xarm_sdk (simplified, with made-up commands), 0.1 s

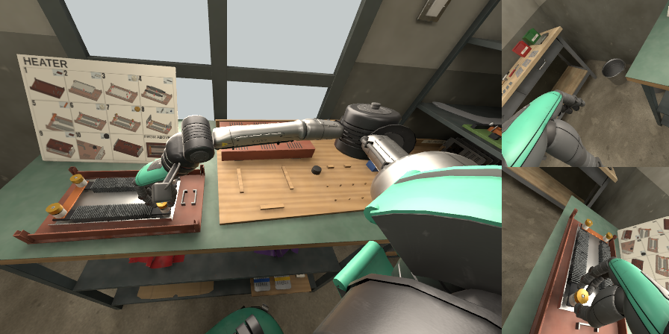R 449 -46 64, 0 0 -100, 68 73 0, 20, tips 14 29 125, 24 65 126, 6 64 125, -11 43 56, -22 42 51. L 377 424 166, -1 0 -100, -85 -52 1, 96, tips 15 12 123, 21 -106 124, 4 -106 125, -13 -107 122, -28 -104 102. Base. Head -35 37. Camera 140 -50 446, 55 -46 -70, -57 -82 9
right.set_servo_cartesian([448.8, -46.1, 64.5, 180.0, 0.0, 136.8])
right.set_gripper_position(175)
right.move_thumb(14.4, 29.3, 124.8)
right.move_index(24.3, 64.6, 126.4)
right.move_middle(5.7, 63.6, 125.3)
right.move_ring(-10.5, 42.9, 56.2)
right.move_little(-22.0, 41.7, 50.8)
left.set_servo_cartesian([377.5, 424.0, 166.1, 179.6, 0.6, -58.4])
left.set_gripper_position(850)
left.move_thumb(15.0, 12.0, 123.1)
left.move_index(21.1, -105.7, 124.2)
left.move_middle(4.0, -106.2, 125.3)
left.move_ring(-12.5, -106.9, 121.6)
left.move_little(-28.1, -104.4, 102.2)
base.move(0.0, 0.0, 0.0)
head.move(-35.2, 36.8)

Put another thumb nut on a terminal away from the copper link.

right.set_servo_cartesian([449.0, -46.0, 64.1, 180.0, 0.0, 136.8])
right.set_gripper_position(210)
right.move_thumb(14.4, 26.3, 124.8)
right.move_index(24.3, 66.6, 126.4)
right.move_middle(5.7, 66.6, 125.3)
right.move_ring(-10.7, 43.2, 56.1)
right.move_little(-21.6, 41.7, 50.8)
left.set_servo_cartesian([377.4, 423.7, 166.3, 179.6, 0.6, -58.4])
base.move(-0.1, -0.1, 0.0)
